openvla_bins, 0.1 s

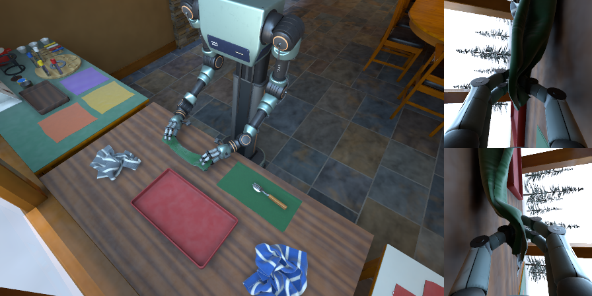R -283 -48 1170, -29 84 -47, -10 -51 -85, 1, tips 0 -8 144, 12 10 146, -12 10 146. L -91 70 1075, -86 47 -18, 10 51 85, 0, tips 0 7 143, 12 -9 146, -12 -8 145. Base. Camera 1724, 0 -62 -78

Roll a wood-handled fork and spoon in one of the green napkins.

129 128 130 132 130 126 0 128 128 128 128 128 128 128 128 128 129 127 130 132 130 126 0 128 128 128 128 128 128 128 128 128 128 128 128
